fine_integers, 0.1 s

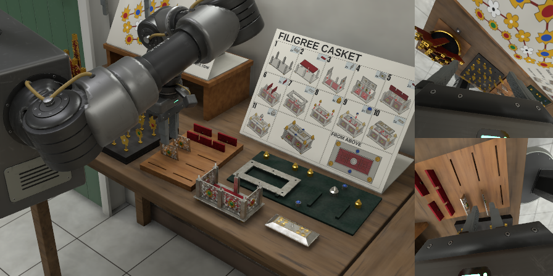R 437 -13 77, 0 0 -100, -96 -27 0, 24. L 535 318 287, 0 0 -100, 64 -77 0, 110. Base. Camera -223 -975 788, 54 66 -52, 78 -63 1
43732,-1326,7699,-24965,19008,2,2430,53549,31822,28746,29504,10681,3,11000,0,0,0

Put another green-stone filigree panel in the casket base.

43676,-1322,7234,-24965,19010,0,2430,53547,31828,28745,29505,10682,5,11000,0,-1,-1
